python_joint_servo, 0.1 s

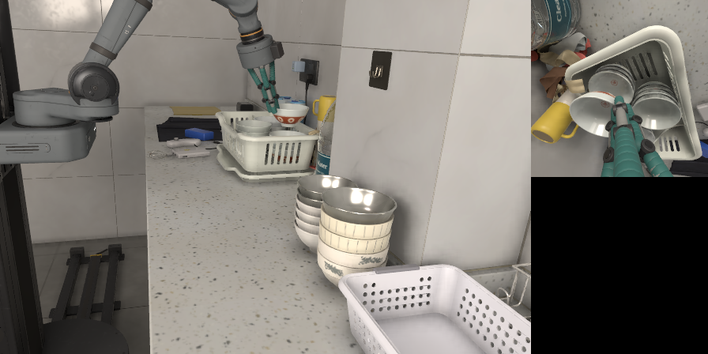R joints 37 -46 22 89 -10 55 64, 658 4 207, 36 12 -92, -88 -29 -38, 7. Torso joints 717. Camera 301 -1156 394, 27 91 -31, 96 -27 5
arm.servo_j([0.639, -0.808, 0.377, 1.551, -0.176, 0.964, 1.124])
arm.gripper.move(0.007)
torso.move(0.717)

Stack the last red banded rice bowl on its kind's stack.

arm.servo_j([0.648, -0.819, 0.388, 1.579, -0.158, 0.914, 1.135])
arm.gripper.move(0.000)
